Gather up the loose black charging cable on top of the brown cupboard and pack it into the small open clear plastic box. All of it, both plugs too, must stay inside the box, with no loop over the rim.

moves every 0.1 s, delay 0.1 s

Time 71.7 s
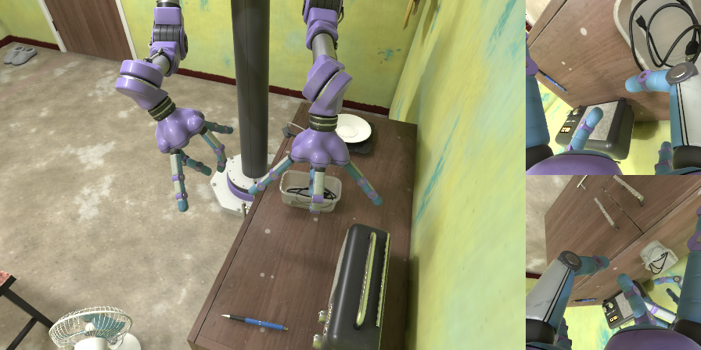C547 R470652399552584485581446476025t500478679i643500660m500522679r354500657 L532653372496592462510538592055t500537668i644500659m500462668r354500657

L502511502501496502500
L502509503501496501500
L502507504502496501500
L503504505503496501500
L503502507503497501500
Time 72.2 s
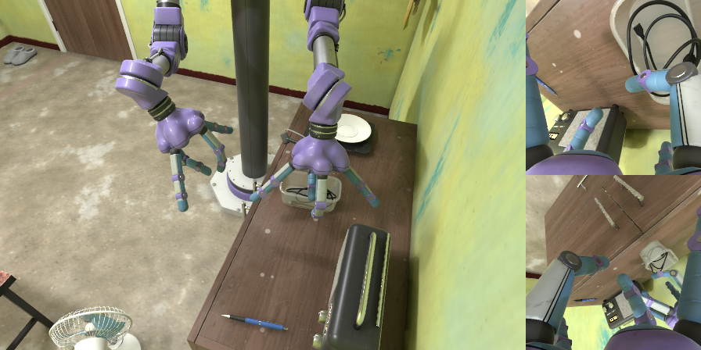C547 R470652399552584485581446476025t500478679i643500660m500522679r354500657 L533659373496594465502535594055t500537668i644500659m500462668r354500657

L502501507503498501500
L502502507504498500500
L502502507504498500500
L502503507503498500500
L502506506502498500500
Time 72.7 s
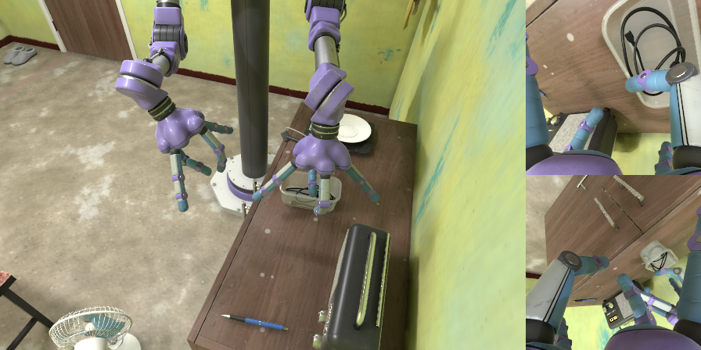C547 R470652399552584485580446476025t500478679i643500660m500522679r354500657 L535660377497595470497529596055t500537668i644500659m500462668r354500657

L502508504502498501500
L501510503
L501512502500499500500t500504502
L501515503499500499500
L502517503t500509505
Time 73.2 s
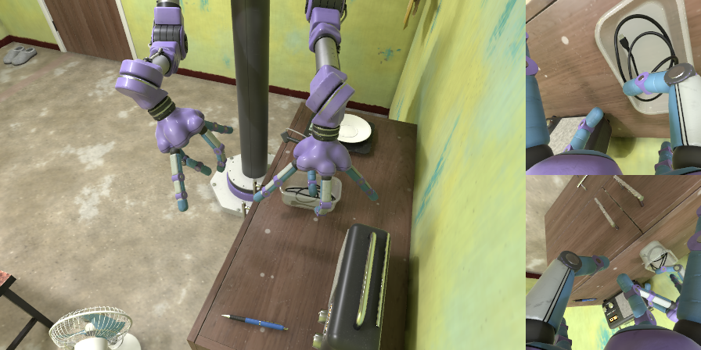C547 R470652399552584484580446476025t500478679i643500660m500522679r354500657 L535662379497596472494527596050t500532664i644500659m500462668r354500657

L502519503499500500500t500511507
L503519502t500515510
L501513501t500510506
Lt500504501
L499500500t500501499
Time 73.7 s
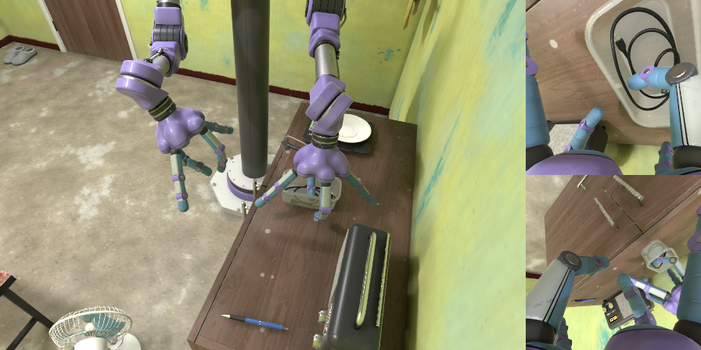C547 R470652399552584485581446476025t500478679i643500660m500522679r354500657 L536668380497596472493528596060t500542670i644500659m500462668r354500657

Lt500497496
Lt500495495
Lt500495496
Lt500496498
Lt500497500
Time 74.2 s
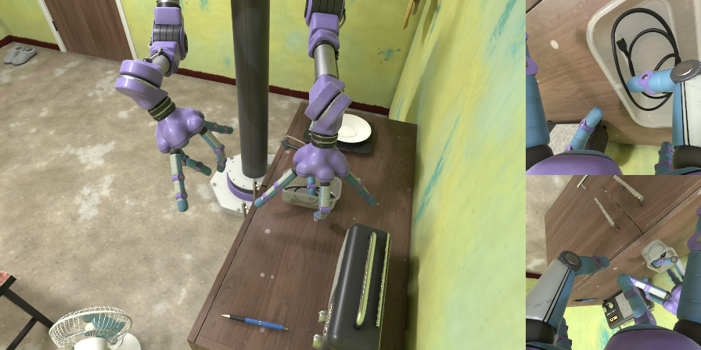C547 R470652399552584485580446476025t500478679i643500660m500522679r354500657 L536668380497596471494529596057t500539665i645500659m500462668r354500657

Lt500498501
Lt500499502
R500500500 Lt500499501
hold
L501499502t500499499
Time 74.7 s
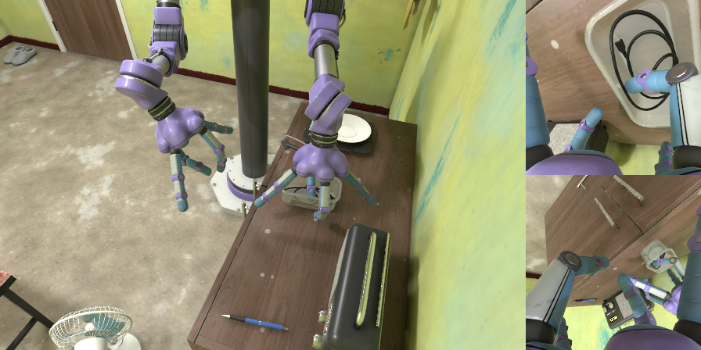C547 R470652399552584485581446476025t500478679i643500660m500522679r354500657 L535668380497596471494529596054t500536667i645500659m500462668r354500657

L501498504
L501497505
L501495505t500501500
L501493505
L500491504
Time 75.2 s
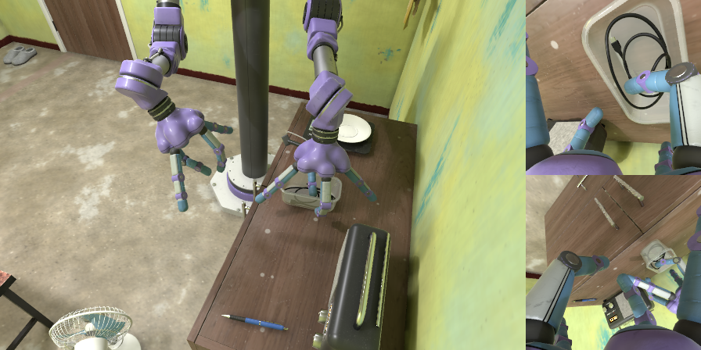C547 R470652399552584485580446476025t500478679i643500660m500522679r354500657 L536666382497596471494529596053t500535666i645500659m500462668r354500657

L500487502
L500484501
L500480500t500502502
L500478499
L500478498
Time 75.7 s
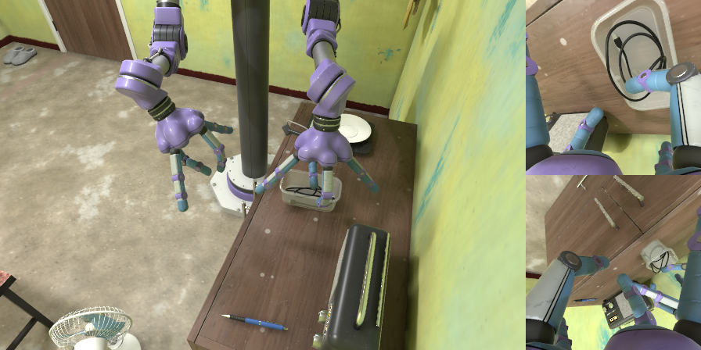C547 R470652399552584485580446476025t500478679i643500660m500522679r354500657 L536658383497596471494529596055t500537667i645500659m500462668r354500657

L500481498
L500485498
L500491499
L500496499
hold
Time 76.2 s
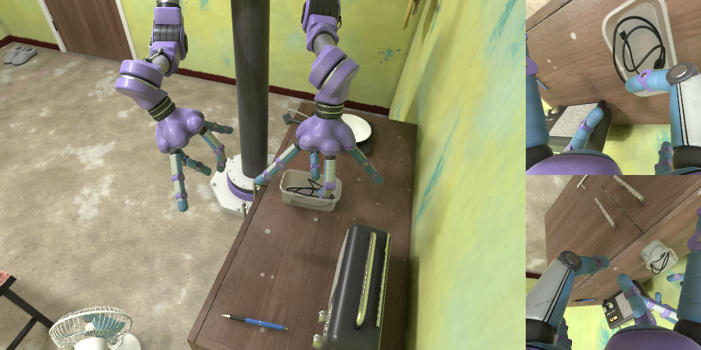C547 R470652399552584485581446476025t500478679i643500660m500522679r354500657 L536650382497596471494529596056t500537668i645500659m500462668r354500657

L500500500
hold
L499501498501499500500
L499504494502497501500
L499507490504495501500
L499508489502494502500
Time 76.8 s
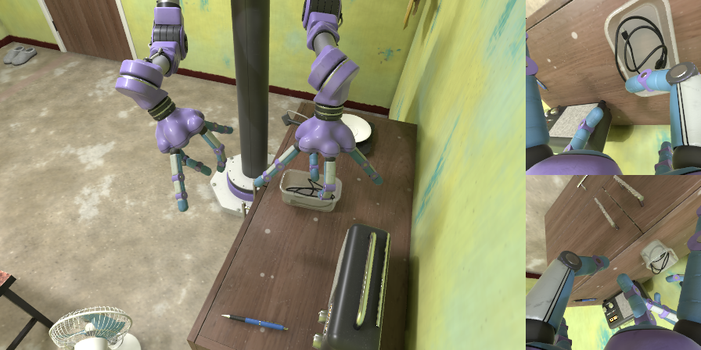C547 R470652399552584485581446476025t500478679i643500660m500522679r354500657 L536651381497596473492527596056t500537668i645500659m500462668r354500657

L498507487496492503500
L498510487493492503500
L499511488493493503500
L499511492495494503500
L500511498497496502500
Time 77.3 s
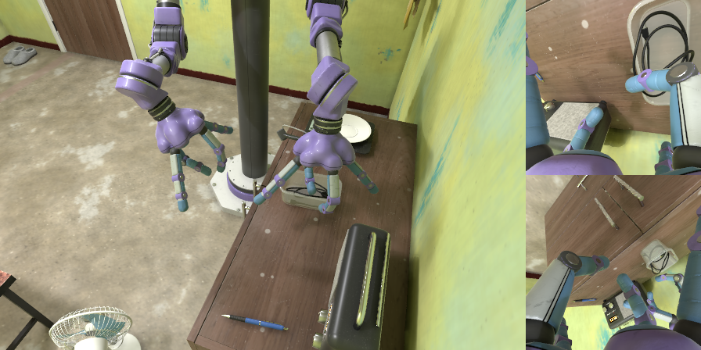C547 R470652399552584485581446476025t500478679i643500660m500522679r354500657 L535655374496595468478531593056t500538668i645500659m500462668r354500657

L501509502499498501500
L502506504501499500500
L502502506503500499500
L501502508504500499500
L501501508504500500500
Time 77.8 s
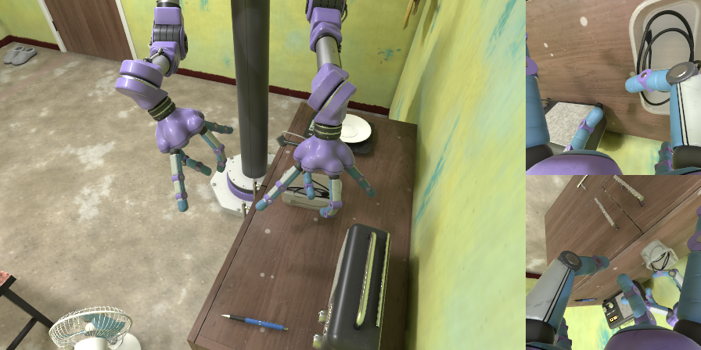C547 R470652399552584485581446476025t500478679i643500660m500522679r354500657 L536659375497595468473530591056t500537668i645500659m500462668r354500657

L502502508504500500500
L502502507503500500500
L502502505503500500500
L501502504
hold
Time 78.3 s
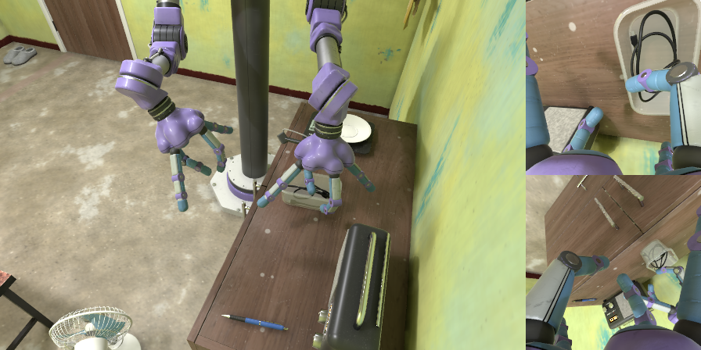C547 R470652399552584485580446476025t500478679i643500660m500522679r354500657 L536660379497596474473525593056t500537668i645500659m500462668r354500657

hold
hold
hold
L500502500500500499500
L500505499
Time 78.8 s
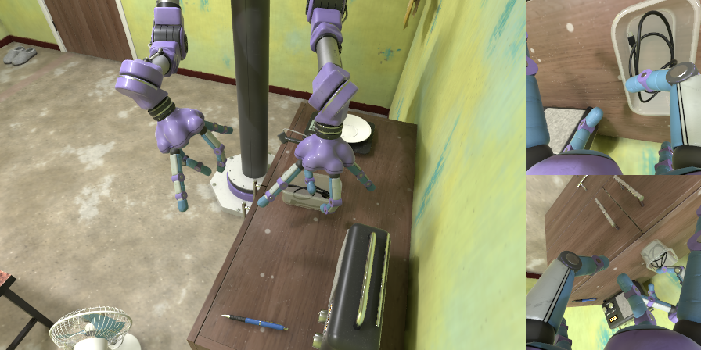C547 R470652399552584485581446476025t500478679i643500660m500522679r354500657 L537661380497597474473524593056t500537668i645500659m500462668r354500657

L500507500
L501508501499500500500t500499499
L501509501t500500501
L500510500
L500510500499499500500t500501501
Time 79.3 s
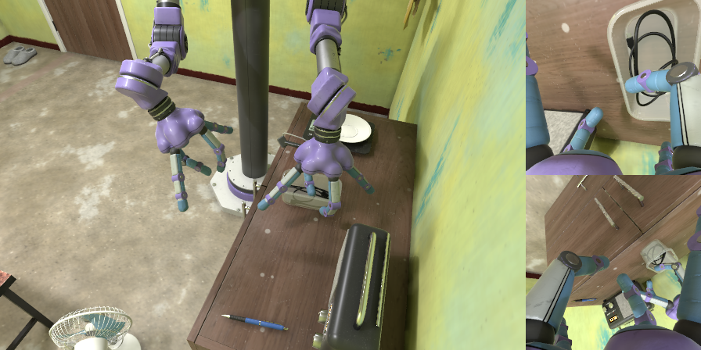C547 R470652399552584485581446476025t500478679i643500660m500522679r354500657 L537664380497596473473525593055t500537667i645500659m500462668r354500657

L501509501499498501500
L502510502499498501500t500501500
L503508500499498500500
L504506500499498500500
L507503499499498500500
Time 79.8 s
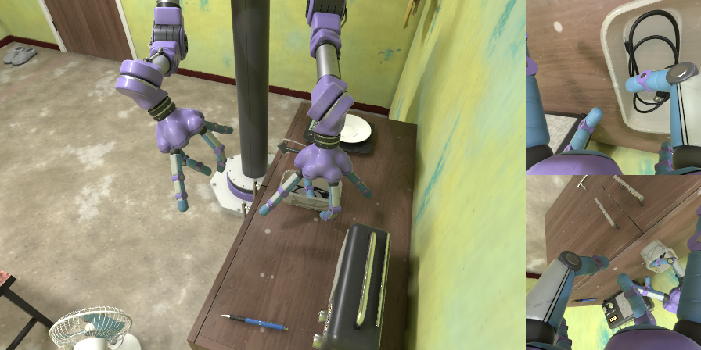C547 R470652399552584485581446476025t500478679i643500660m500522679r354500657 L537669380497596472471526592056t500538668i645500659m500462668r354500657

L509502499
L509500498499499500500
L509500498t500499499
L509500498499500500500
L508499497t500499499
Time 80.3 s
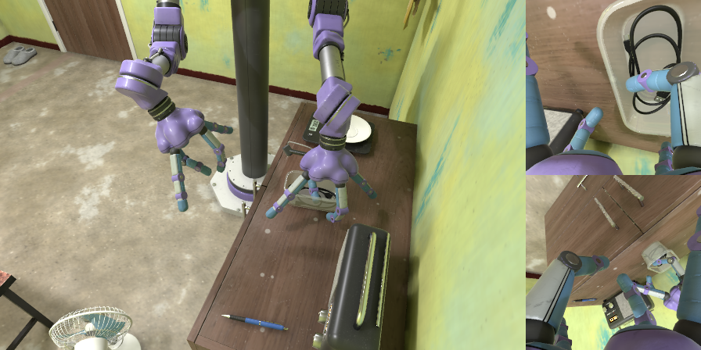C547 R470652399552584485580446476025t500478679i643500660m500522679r354500657 L542670379498596471468527591056t500538668i645500659m500462668r354500657

L506500498t500499499
L504500499
Lt500499499
Lt500499499
hold
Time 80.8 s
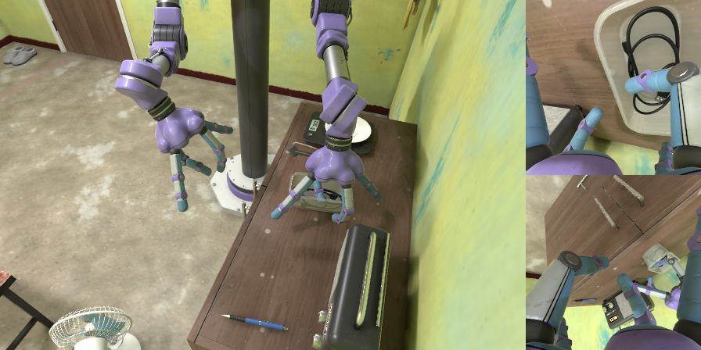C547 R470652399552584485581446476025t500478679i643500660m500522679r354500657 L544670378498595470468528591055t500536666i645500659m500462668r354500657

L500498500
L500489501
L500479502t500499499
L500470504
L500465505
L501465506t500501502
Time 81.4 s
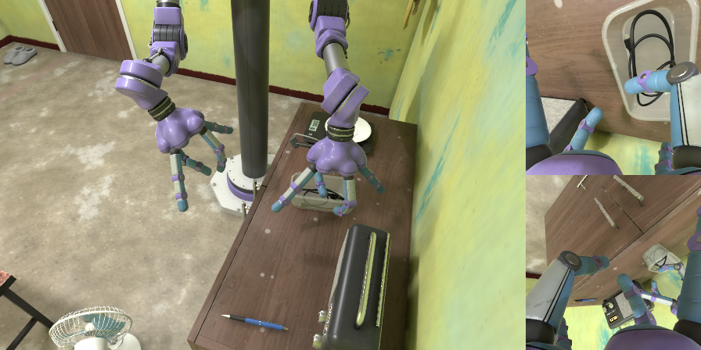C547 R470652399552584485580446476025t500478679i643500660m500522679r354500657 L545662379498595470468528591053t500535665i645500659m500462668r354500657

L501469508500500500500
L501477507t500502502
L500486505t500501501
L500493502
hold
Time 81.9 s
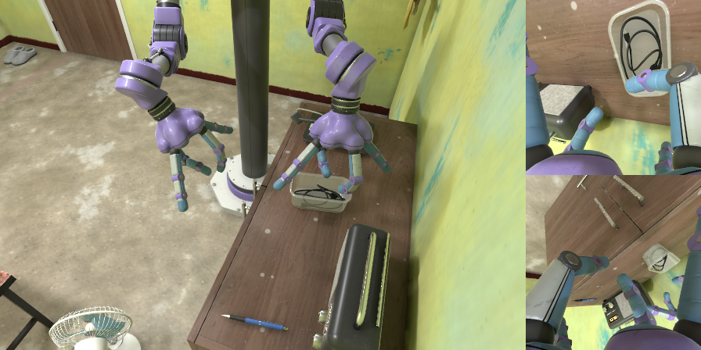C547 R470652399552584485580446476025t500478679i643500660m500522679r354500657 L545647383498595469468529590055t500537667i645500659m500462668r354500657

L500500500t500501501
hold
hold
L499503498503498500500
L498506496507497500500
L497506495508496501500
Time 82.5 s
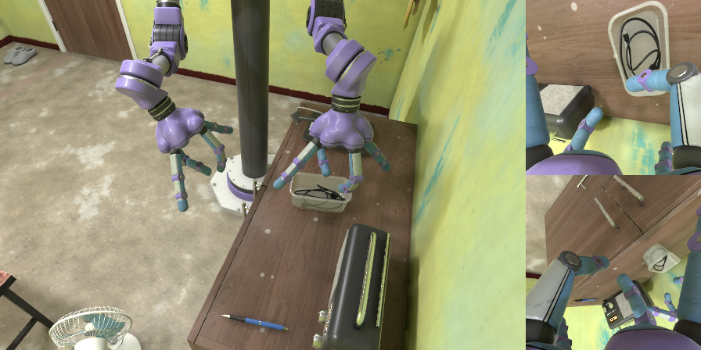C547 R470652399552584485581446476025t500478679i643500660m500522679r354500657 L545647383498596471467527591056t500538668i645500659m500462668r354500657

L498506496508496501500
L497510496504492502500
L495515495499488503500
L495519497497487503500
L496519497496490503500
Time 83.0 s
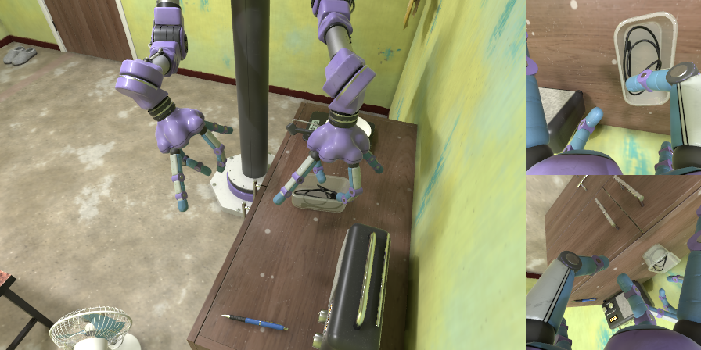C547 R470652399552584485581446476025t500478679i643500660m500522679r354500657 L543653381499598480455517588056t500538668i645500659m500462668r354500657

L498518498497494502500
L499515499497498501500
L500512499
L500512500498500500500
L501510499
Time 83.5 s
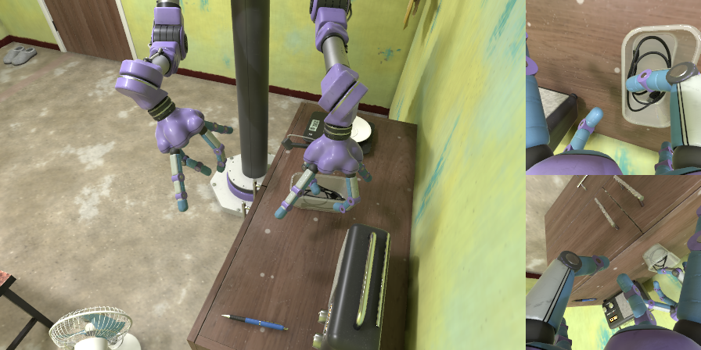C547 R470652399552584485581446476025t500478679i643500660m500522679r354500657 L542662380498597476446519582056t500538668i645500659m500462668r354500657

L500511501499500500500
L500510501499500500500
L500510501
L500510501499500500500
L500509501498500500500
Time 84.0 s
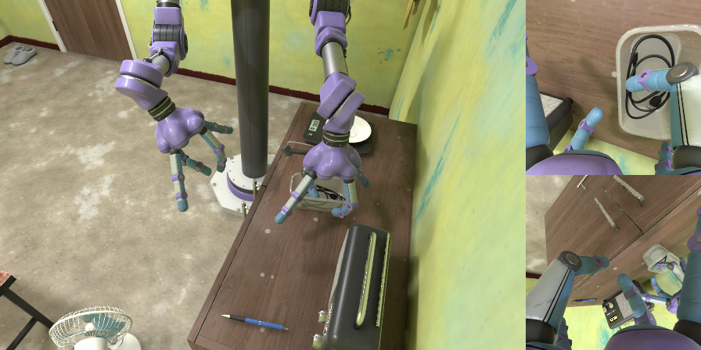C547 R470652399552584485581446476025t500478679i643500660m500522679r354500657 L542667380498596474445521581056t500538668i645500659m500462668r354500657

L500508501
L500505500
hold
L500501500
L500494501501500500500
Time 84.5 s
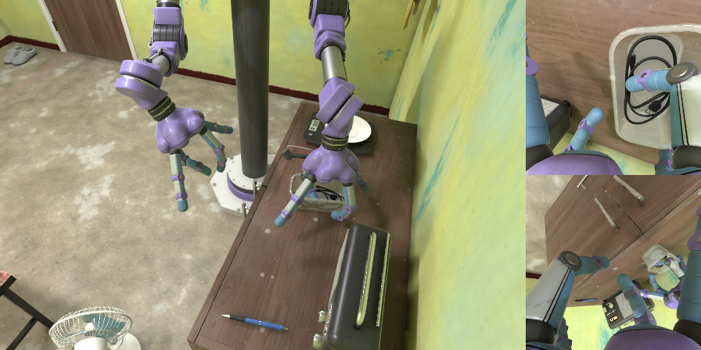C547 R470652399552584485581446476025t500478679i643500660m500522679r354500657 L542670380498596472445522581056t500538668i645500659m500462668r354500657

L500485502503500500500
L500474502505500500500
L501467503506500499500
L502465505507500499500
L504466506507500499500
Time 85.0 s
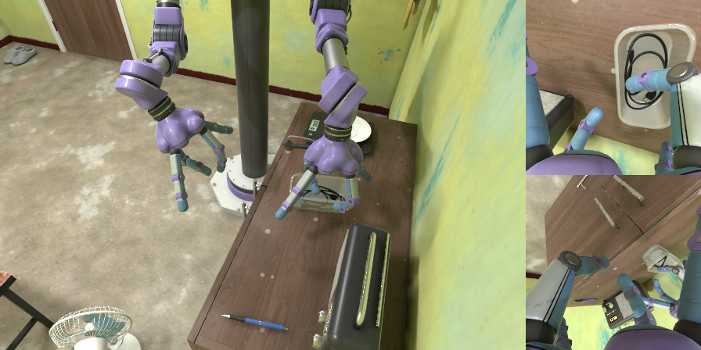C547 R470652399552584485581446476025t500478679i643500660m500522679r354500657 L543661381498597478446518582056t500538668i645500659m500462668r354500657

L505471504506500500500
L503480504504500500500
L502489503503500500500
L501496502
hold
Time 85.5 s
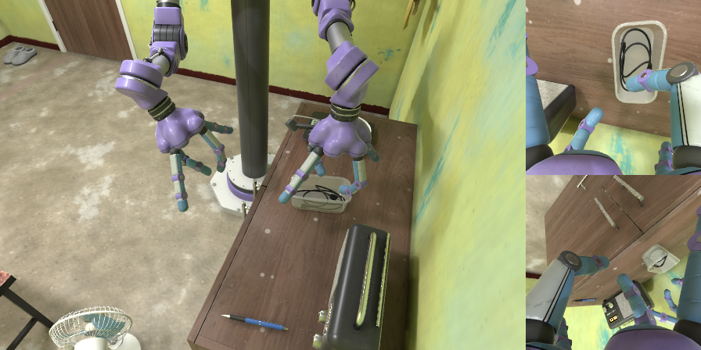C547 R470652399552584485580446476025t500478679i643500660m500522679r354500657 L544648384499599486446511583056t500538668i645500659m500462668r354500657

hold
L502496503500498500500
L505491507499496501500
L509486512499494501500
R501500500 L512483516499491501500
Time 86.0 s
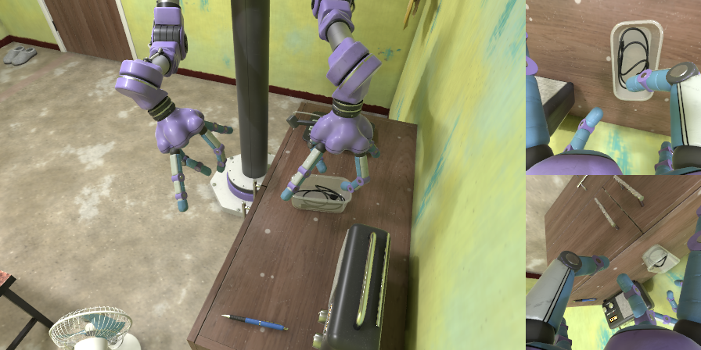C547 R470652399552584485580446476025t500478679i643500660m500522679r354500657 L545646385499599486443511582056t500538668i645500659m500462668r354500657

R507500500 L514480520499489502500
R515500500500499499500 L517480523500487503500
R525500499500498499500 L519481525500486503500
R534501498500497500500 L519483526499485502500
R541501498499496500500 L519487525499486502500
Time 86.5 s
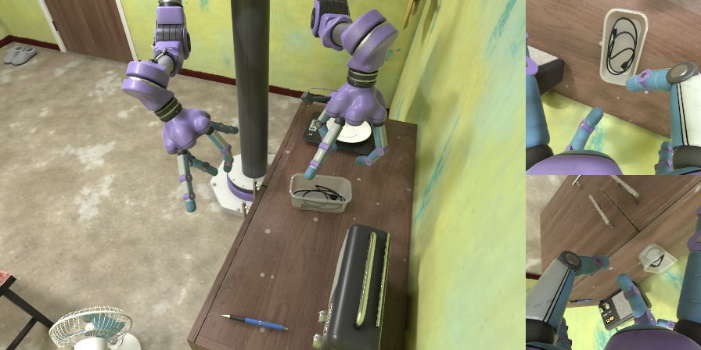C547 R476652399553583485580445477025t500478679i643500660m500522679r354500657 L553635396498598482427511568056t500538668i645500659m500462668r354500657

R545501498499496500500 L518490523500487503500
R547502498500496499500 L516494521500488503500
R547503498500496499500 L514496519500489502500
R544506499499496500500 L511498515500491502500
R539508499499497500500 L508500511501493501500
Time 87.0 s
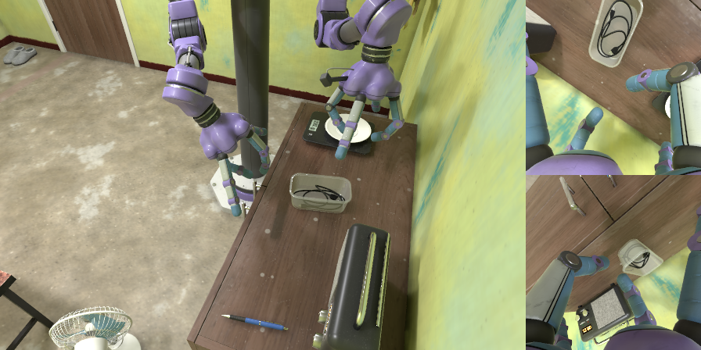C547 R500653398555583490581444483025t500478679i643500660m500522679r354500657 L562630408498598479413509548056t500538668i645500659m500462668r354500657

R531510499499498500500 L506500508501495501500
R523511499500498500500 L504500505
R515509500 L502500502500499500500
R508507500
R503504500499500499500
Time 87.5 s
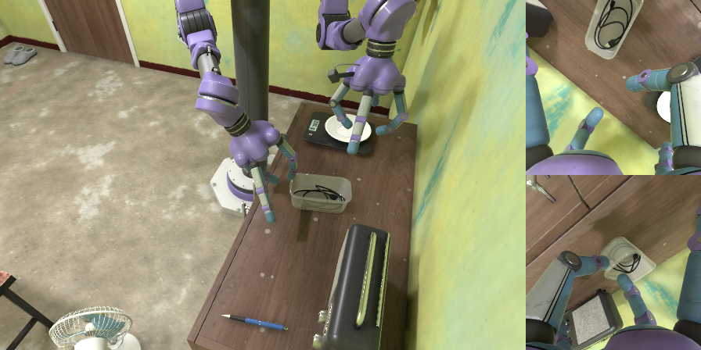C547 R515658397555583492582444487025t500478679i643500660m500522679r354500657 L565630412499598479409508541056t500538668i645500659m500462668r354500657

L500500500
hold
hold
R504506499
R508512498
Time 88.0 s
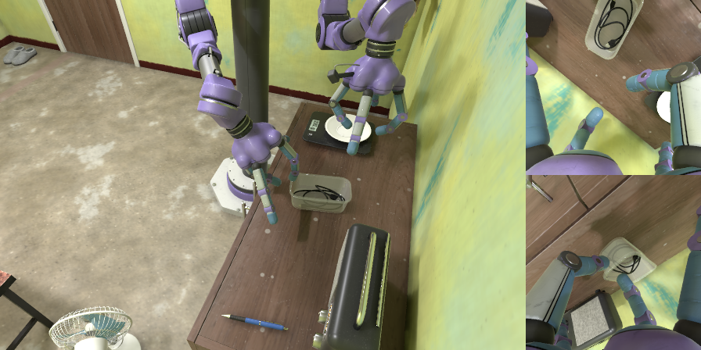C547 R516659397556583492582444488025t500478679i643500660m500522679r354500657 L565630412499598479409508541056t500538668i645500659m500462668r354500657

R510514498500500501500
R509513499
R507511499
R504508499
hold
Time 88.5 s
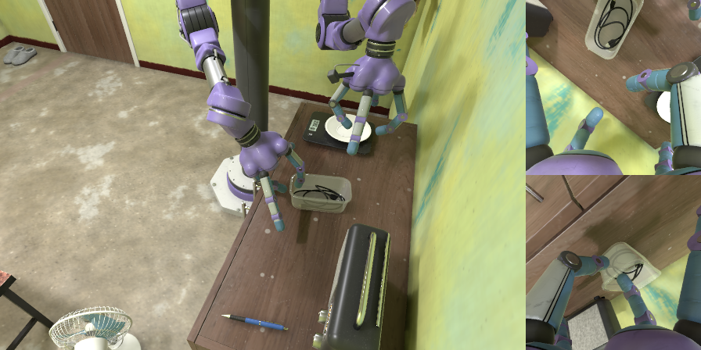C547 R520666396555583492582444488025t500478679i643500660m500522679r354500657 L565630412499598479409508541056t500538668i645500659m500462668r354500657

hold
R500500500
hold
Rt500505500i503500497m500495500
R500501500
Rt500505500m500495500
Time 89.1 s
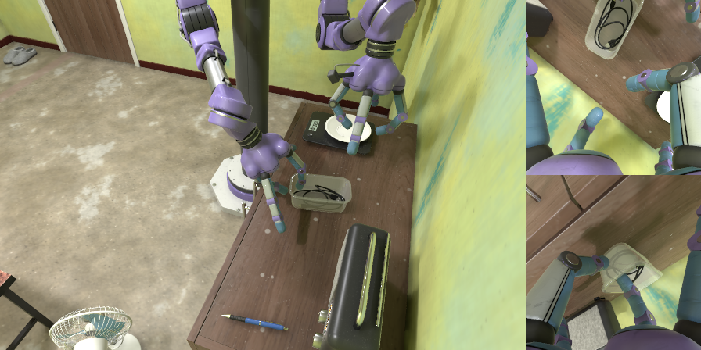C547 R521667396555583492582444488023t500479679i643500660m500521679r354500657 L565630412499598479409508541056t500538668i645500659m500462668r354500657

Rt500505500i503500497m500495500
Rt500505500m500495500
Rt500505500m500495500
Rt500505500m500494500
Rt500505500m500494500
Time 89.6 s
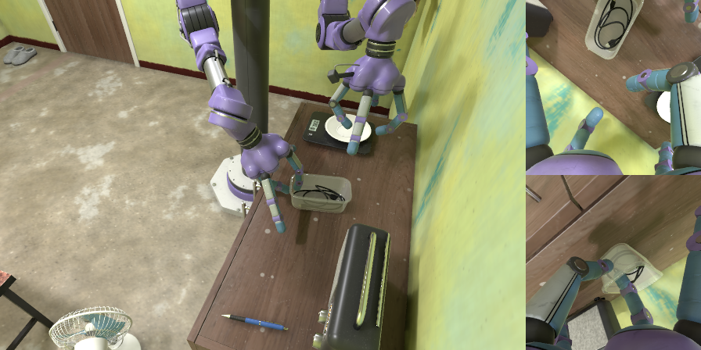C547 R521667396555583492582444488007t500487679i642500661m500514679r354500657 L565630412499598479409508541056t500538668i645500659m500462668r354500657

Rt500505500m500496499
Rt500502498i503500497m500495496r501500501
Rt500505496i501500499m500490493r505500504
Rt500507494i496500503m500485491r507500506
R499498498i493500505m500487492r508500506
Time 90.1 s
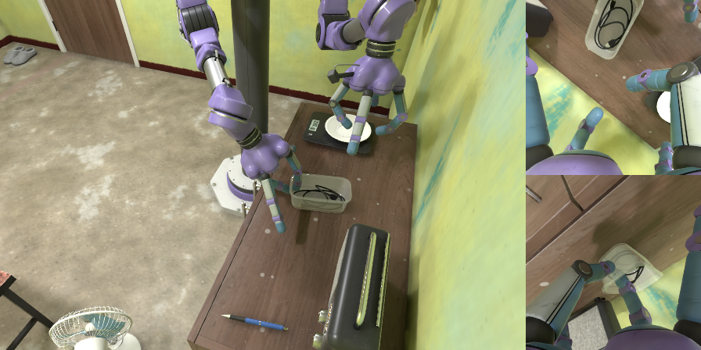C547 R521667396555583492582444488002t500490679i641500662m500511679r355500659 L565630412499598479409508541056t500538668i645500659m500462668r354500657

R496497496500502499500t500507496i493500505m500487493r508500506
R493498493500505499500i496500503m500488493r508500506
R491499492500506500500r508500505
R489499490500508500500i501500499r508500505
R487500488500510500500r508500505
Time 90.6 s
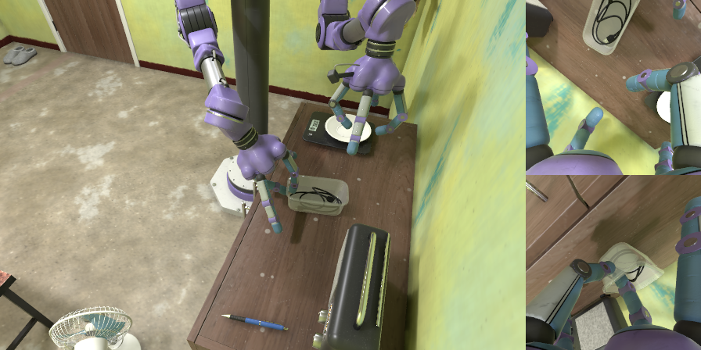C547 R518666393555583489581444483000t500491678i629500671m500511679r367500668 L565630412499598479409508541056t500538668i645500659m500462668r354500657

R485500486500511500500r508500505
R484499484500511500500r509500505
R483499484500512499500r508500504
R484500484500512499500
R485500484499512500500i504500497r505500502
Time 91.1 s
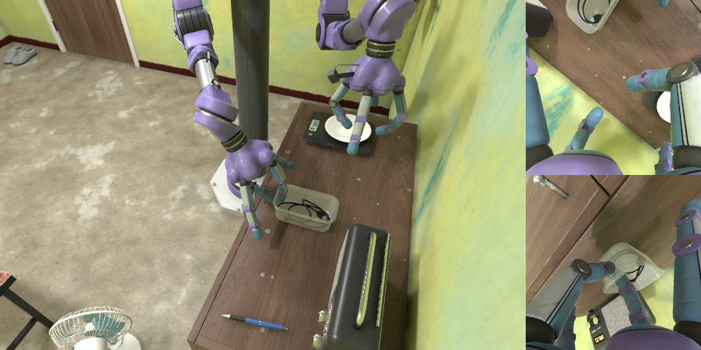C547 R510666386552583479576444467000t500491678i625500674m500511679r380500675 L565630412499598479409508541056t500538668i645500659m500462668r354500657

R486499484499512500500
R485500484500512500500
R486500484500512500500
R487500484499512500500
R487500484499512500500
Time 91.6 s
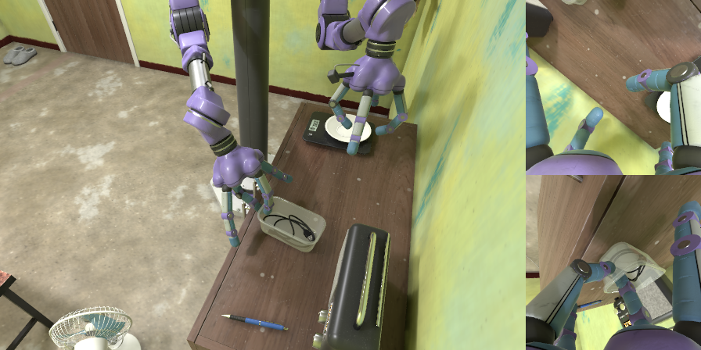C547 R502666377546583468567444451000t500491678i623500675m500511679r384500677 L565630412499598479409508541056t500538668i645500659m500462668r354500657

R487499483500512500500
R488499483500512500500
R489500484499511500500
R489500486499510501500
R490500488500509501500
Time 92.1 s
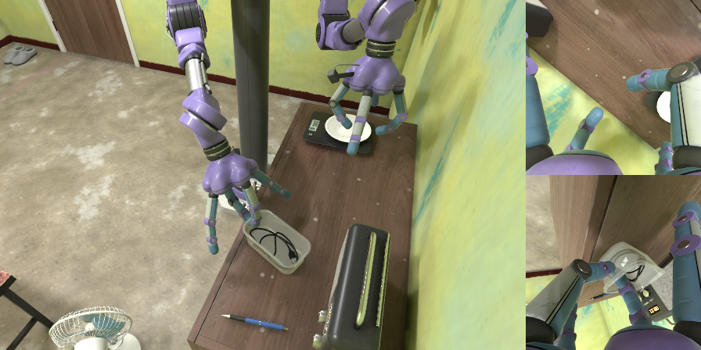C547 R495666368538583459555444438000t500491678i622500675m500511679r385500677 L565630412499598479409508541056t500538668i645500659m500462668r354500657

R493500489500508500500
R495501492499506500500
R496502495499504500500
R498502498
R499500498
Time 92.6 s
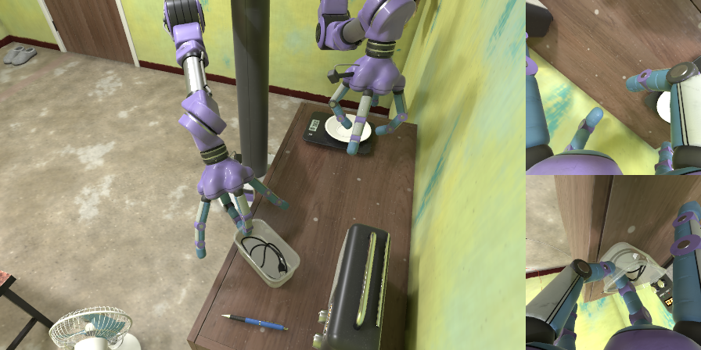C547 R491667363532583454547444431000t500491678i622500675m500511679r385500677 L565630412499598479409508541056t500538668i645500659m500462668r354500657

hold
hold
R499500500t500505497i505500497m499490495
R499499500500501500500t500502499i502500499m500497498
Rt500499500i501500500m500501500
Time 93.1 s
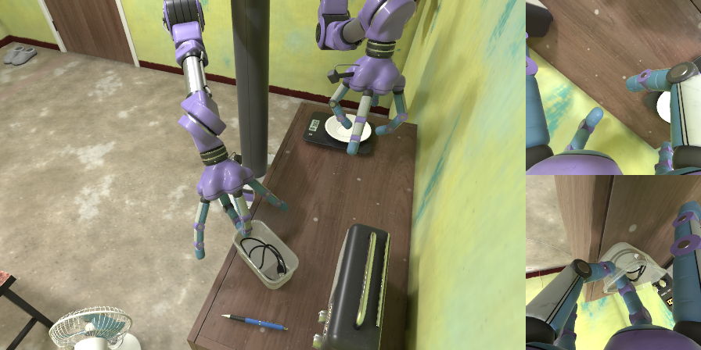C547 R490667362532583454546444431000t500491678i623500675m500511679r385500677 L565630412499598479409508541056t500538668i645500659m500462668r354500657

Rt500497500i499500500m500503500
Rt500495500m500505500
R500499501t500487501i511500493m500511499r486500493
R499493502t500490501i516500489m500509500r483500491
R497488505t500494500i518500487m500506500r483500490
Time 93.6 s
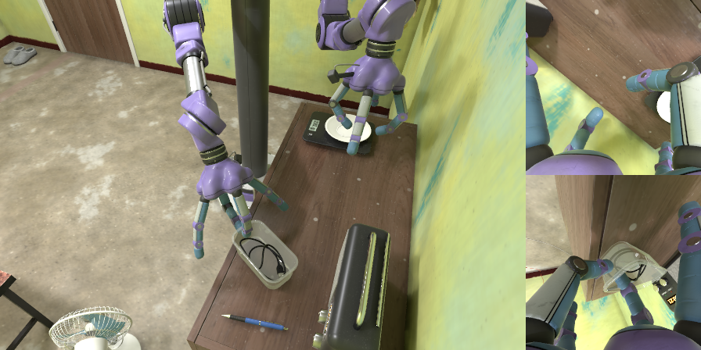C547 R490666362531583453546444431013t500484679i624500674m500516679r382500676 L565630412499598479409508541056t500538668i645500659m500462668r354500657

R496485509499500499500r484500489
R497488515498501499500i510500492r487500490
R505494518496501498500i506500495r490500492
R514501521494501496500i505500496r494500495
R519508522494501496500i504500496
